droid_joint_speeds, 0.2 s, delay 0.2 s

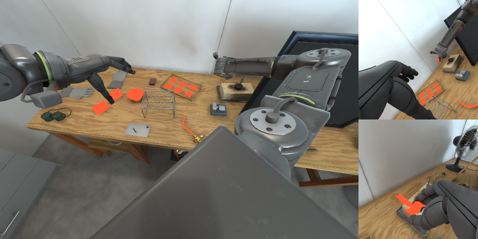R joints 69 92 -94 101 33 -71 156, 416 -640 1010, 53 -23 -82, -41 -91 -1, 12, tips 12 27 105, 20 52 105, 5 52 105, -9 36 47, -18 35 43. L joints 113 33 -96 118 103 -29 16, 402 -89 1248, -1 -38 -93, -29 89 -36, 81, tips 13 10 103, 18 -89 104, 3 -90 105, -11 -90 102, -24 -88 86. Torso joints 817. Base. Head -40 57. Camera 106 -47 1473, 41 -35 -84, -64 -77 0

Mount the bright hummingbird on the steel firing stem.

[-0.06, 0.03, 0.04, -0.59, 0.25, 0.15, -0.15, 0.99, 0.000, 0.000, 0.000, 0.000, 0.000, 0.000, 0.000, 0.000, 0.000, 0.000, 0.000, 0.000, 0.000, 0.000, 0.000, 0.00, 0.00, 0.00, 0.00, 0.00, 0.00, 0.00, 0.00, 0.000, 0.000, 0.000, 0.000, 0.000, 0.000, 0.000, 0.000, 0.000, 0.000, 0.000, 0.000, 0.000, 0.000, 0.000, 0.000, 0.000, 0.000, 0.00, 0.00, 0.00]
